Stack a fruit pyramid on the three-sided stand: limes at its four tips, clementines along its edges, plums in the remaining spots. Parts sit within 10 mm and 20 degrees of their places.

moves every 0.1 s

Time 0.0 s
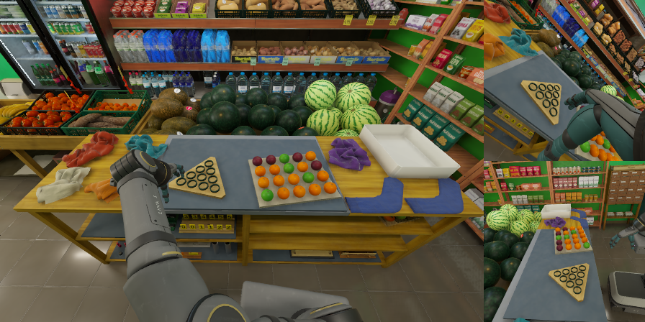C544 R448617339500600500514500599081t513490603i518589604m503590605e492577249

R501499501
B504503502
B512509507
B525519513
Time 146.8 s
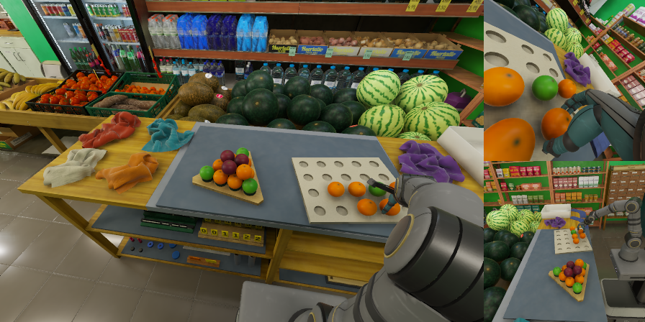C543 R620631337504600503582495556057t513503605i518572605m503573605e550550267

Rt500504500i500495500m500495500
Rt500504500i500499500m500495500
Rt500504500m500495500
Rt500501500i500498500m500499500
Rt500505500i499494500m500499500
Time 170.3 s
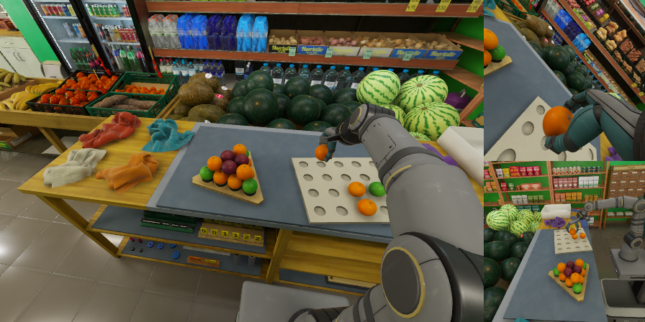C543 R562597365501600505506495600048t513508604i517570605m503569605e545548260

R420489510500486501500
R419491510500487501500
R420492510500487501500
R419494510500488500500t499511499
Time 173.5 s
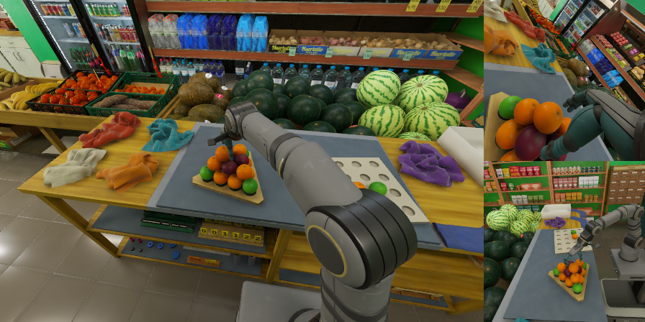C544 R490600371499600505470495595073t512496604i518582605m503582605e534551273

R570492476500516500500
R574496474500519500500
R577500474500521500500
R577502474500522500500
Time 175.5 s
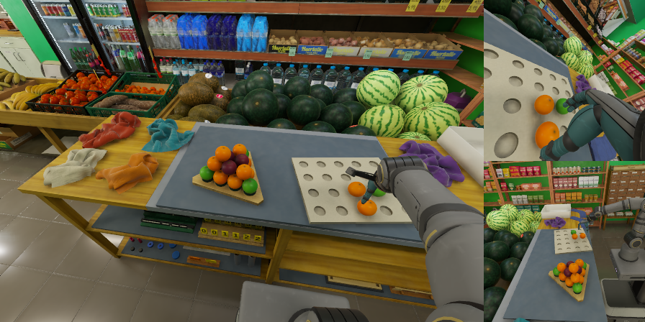C543 R596614337503600504569495572074t512496604i518582605m503582605e546549246

R517514496
R509508498
hold
hold
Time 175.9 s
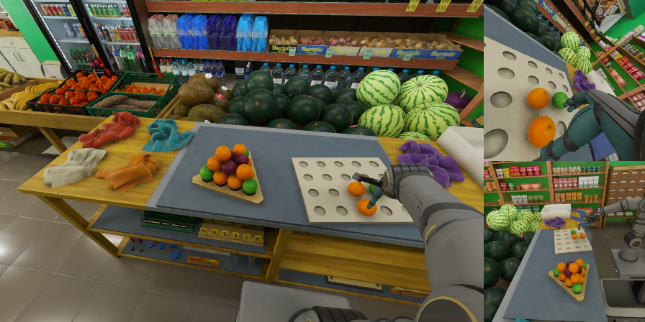C543 R601618336503600504571495570074t512496604i518582605m503582605e546549249

hold
hold
R500520502500501500500t500505500i500495500m500495500
R501537502
R501544502t500505500i500495500
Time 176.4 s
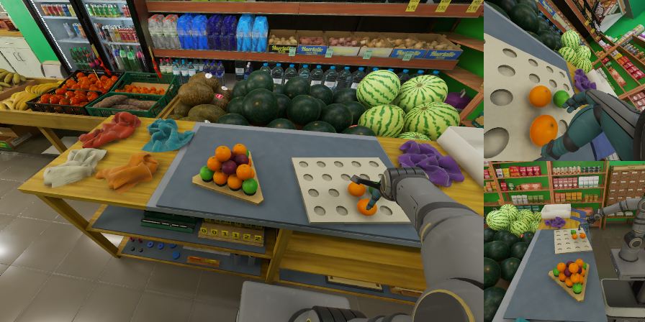C543 R601620336504600504571495570068t512499605i518579605m503580605e546548251

R502538502t500505500i500495500m500495500
R501524501500500500500t500505500i500495500m500495500
R501514501t500505500i500495500m500495500
Rt500504500i500495500m500495500
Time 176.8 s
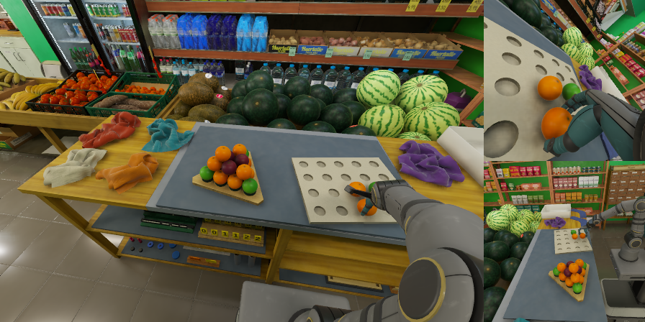C543 R601631336504600504572495569055t512505605i518572605m503573605e546548256

Rt500504500i500495500m500495500
Rt500499500i501500500m500495500
Ri500501500m500498500
Rt500505500i500497500
R500500500t501510500i500494500m500498499
R500499500t501512499i500492499m500496499
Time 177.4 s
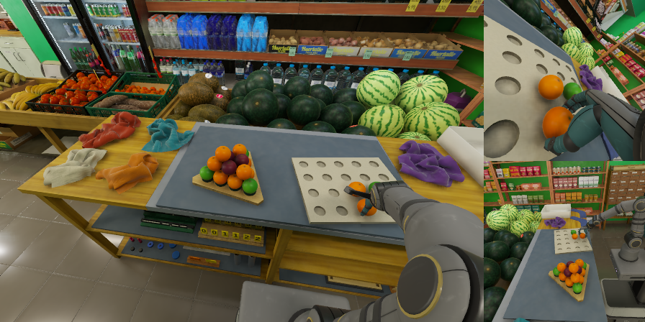C543 R601632336504600504572495569051t513507605i518570605m503570605e546548256

R498492501
R494484502t500511499i499492499m500495499
R483474506500497500500
R470468510500494500500
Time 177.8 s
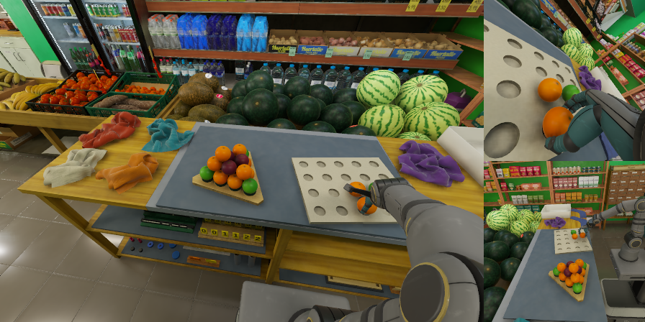C543 R600630337504600504572495569049t513508604i518569605m503569605e546548254

R455464515500491500500e500502474
R444462518500488500500
R436463520500486500500
R433465521500484500500
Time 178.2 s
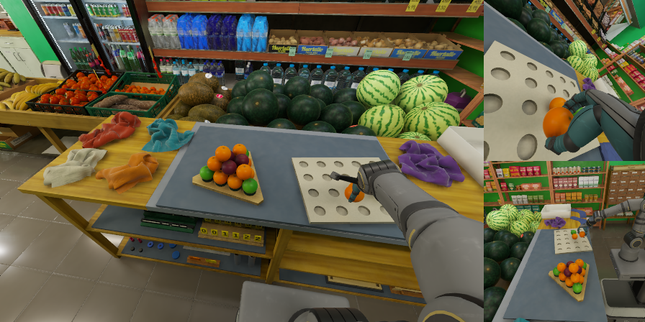C543 R585618342504600504564494577049t512508604i517569605m503569605e546549247

R430467522500482500500
R429469523500481500500
R428471523500480501500
R428473523500480501500
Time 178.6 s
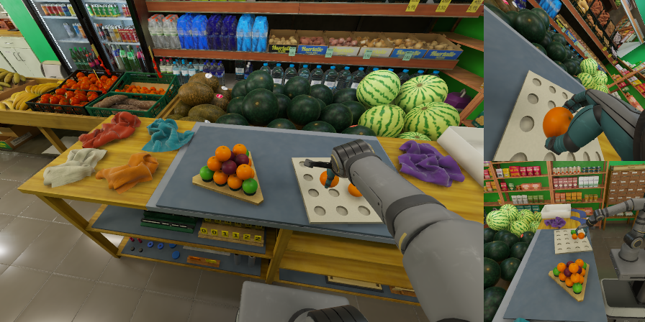C543 R564608348503600505548494587049t512508604i517569605m503569605e546549245

R427475523499480501500
R427476523500480500500
R426478523500479500500
R426480523500479500500
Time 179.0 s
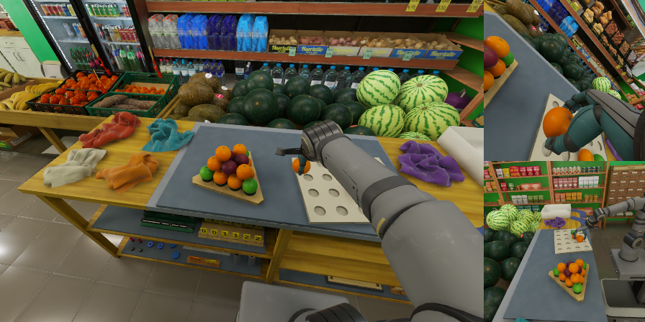C543 R542601355502600505529495596049t512508604i517569605m503569605e545548249

R426483523500480501500
R425486524500481501500
R425490524500482501500
R425494524500483501500
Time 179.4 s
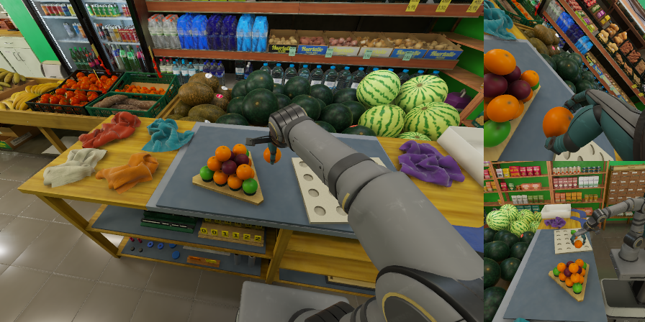C543 R519596362501600505509495599049t512508604i517569605m503569605e542548258

R430502522500485501500
R438511519500488501500
R454521514501491500500
R469527510
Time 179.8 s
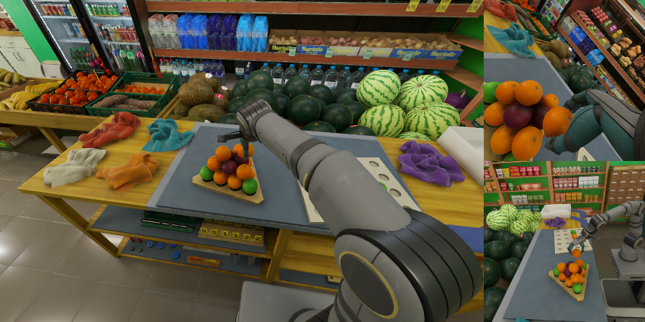C543 R501597367500600505496495600049t512508604i517569605m503569605e536550268

R483526506
R492522503500499501500
R498514501
hold
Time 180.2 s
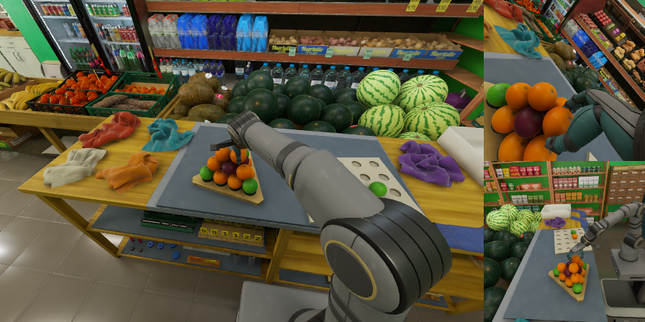C543 R495605369500600505493495600049t512508604i517569605m503569605e535551271

hold
hold
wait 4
R502499500
hold
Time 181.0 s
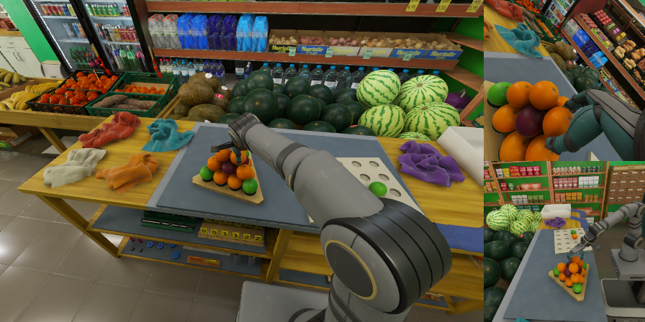C543 R495606369500600505493495600049t512508604i517569605m503569605e535551271

hold
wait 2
R500501501t500506500i500496500m500498500
R500503501t499500500i500499500m500499500
Rt500499500i500501500m500501500
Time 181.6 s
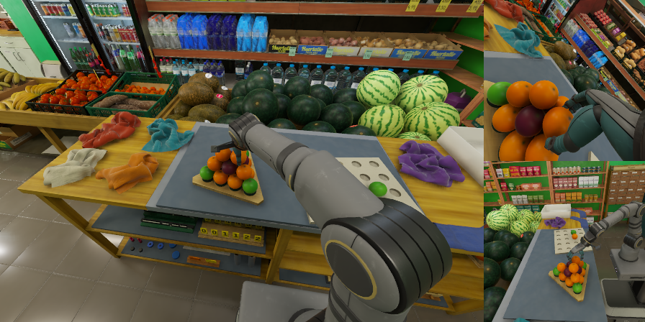C543 R495606369500600505493495600050t512507604i518569605m503569605e535551271

Rt500499500i500502500m500502500
Rt500499500i500503500m500503500
R501499500t500498500i500503500m500503500
R501494500t501492500i500508500m500509500
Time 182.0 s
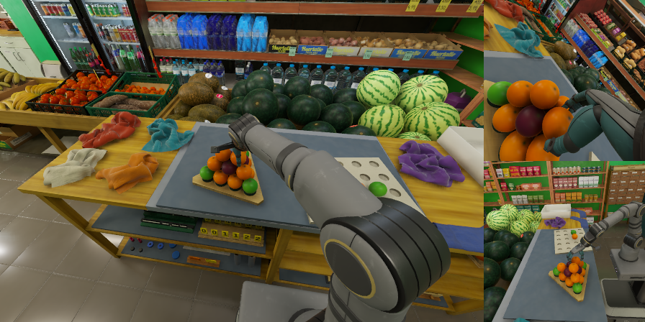C543 R495607369500600505493495600055t512505604i518572605m503572605e535551271

R503488499t501491500i500510500m500510500
R513482498m501508500
R526478496t500497500
R545481493
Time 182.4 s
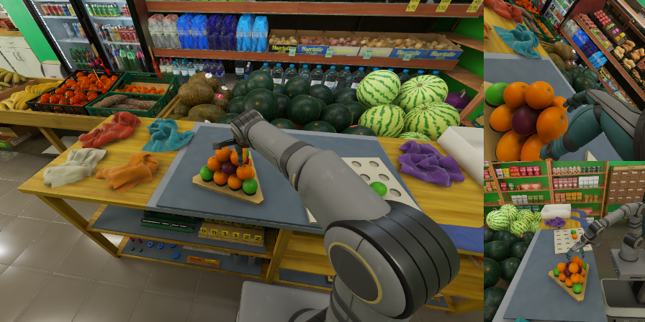C544 R498603367500600505493495600073t513496604i518582605m503581605e537549268

R560485491500501500500
R570492489
R575496489500502500500
R576500488
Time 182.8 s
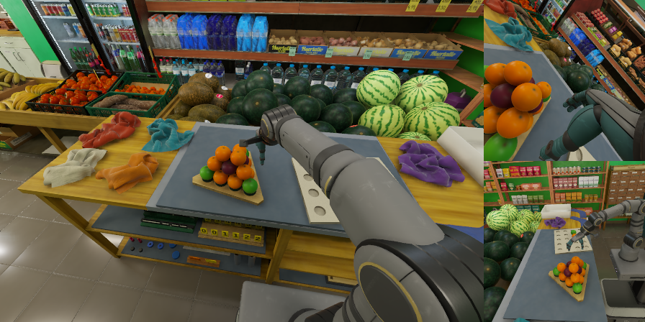C543 R516599366500600505494495600074t513496604i518582605m504582605e541549262

R577503488500502500500
R577505489500502500500
R577507489
R576508489500502500500
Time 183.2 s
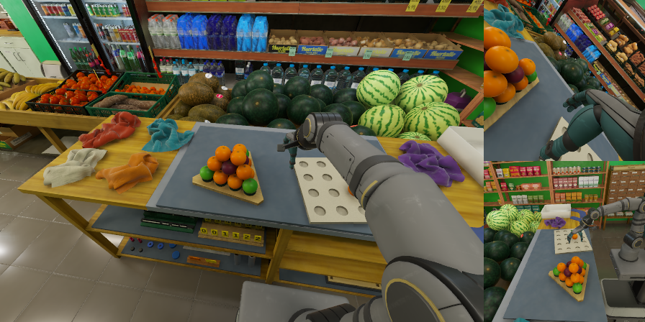C543 R539601363499600506496494600074t513496604i518582605m504582605e544548256

R576509489500502499500
R576511489500503499500
R576512489
R576514489
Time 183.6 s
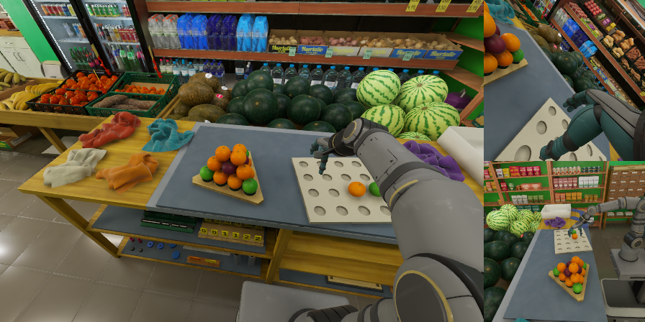C543 R562604360500600506498494600074t513496604i518582605m504582605e546548256

R576516489500502500500
R575518489500502500500
R573520490
R567522491500502499500
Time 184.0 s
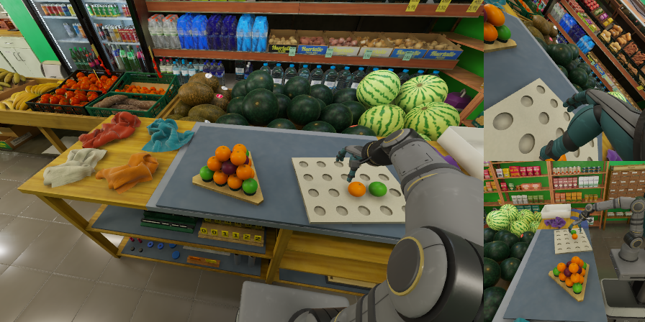C543 R584609356499600505500495600074t513496604i518582605m504582605e547549262

R559524492
R544523494e506507530
R530521496
R516514499
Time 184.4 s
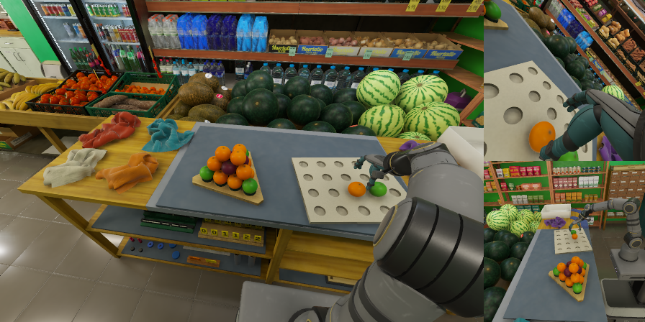C543 R598615354500600505501495600074t513496604i518582605m504582605e549551272

R508508500
hold
hold
hold
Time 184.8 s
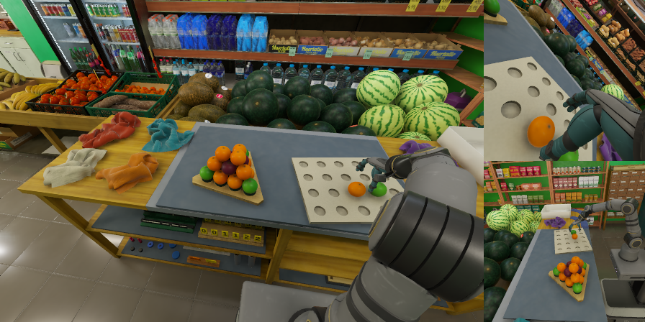C543 R601618354500600506501494600074t513496604i518582605m504582605e549551274

hold
hold
hold
R499500500
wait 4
R500520502t500505500i500494500m500495500
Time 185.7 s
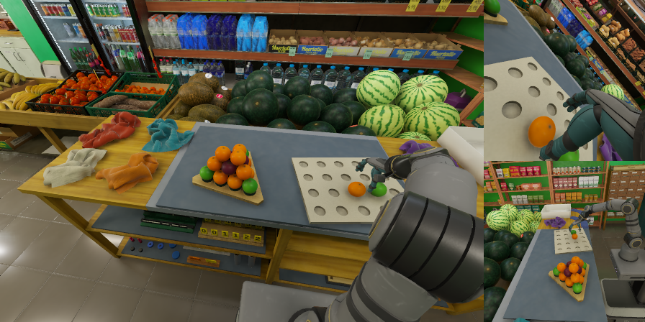C543 R601618354500600506501494600074t513496604i518582605m504582605e549551273

R501537503
R501545503t500505500i500494500m500495500
R501538502t500505500i500494500m500495500
R500525501t500505500i500494500m500495500
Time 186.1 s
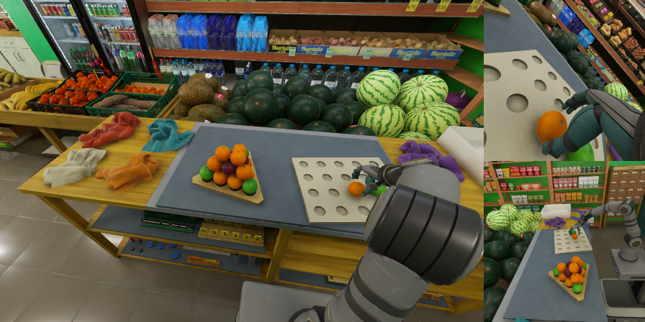C543 R601628355500600506501494600061t513502605i518575605m504576605e550553278

Rt500505500i500494500m500495500
R500506500t500504500i500494500m500495500
Rt500501500i500499500m500495500
Rt500499500m500495500
